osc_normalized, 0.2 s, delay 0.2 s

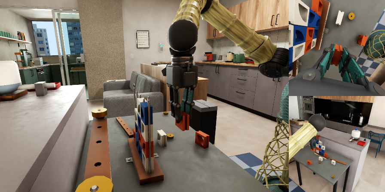R 777 -232 171, 0 1 -100, -95 32 0, 22. Base. Camera 1145 106 350, -55 -80 -24, -82 57 -3

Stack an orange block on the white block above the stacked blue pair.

[0.137, -0.186, 0.239, 0.007, 0.003, -0.007, 0.77, 0.000, 0.000, 0.000]
